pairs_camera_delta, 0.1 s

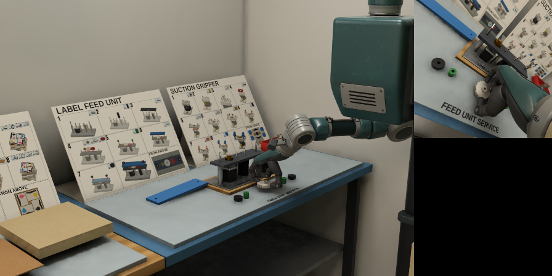R 176 147 1664, -1 96 27, -71 -19 67, 24, tips 16 20 106, 16 73 107, 6 44 67, -10 41 60, -21 41 54. Base. Camera 597, 0 -97 -26

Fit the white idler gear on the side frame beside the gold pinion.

position x=-9 y=-40 z=-2 rotation rx=+0.0 ry=-0.1 rz=-0.1 grip=-3 thumb thumb_x=+0 thumb_y=+2 thumb_z=-1 index index_x=+0 index_y=-3 index_z=+0 middle middle_x=+0 middle_y=+1 middle_z=-1 ring ring_x=+0 ring_y=+0 ring_z=+0 little little_x=+0 little_y=+0 little_z=+0 | base forward=+0 left=+0 turn_left=+0.0
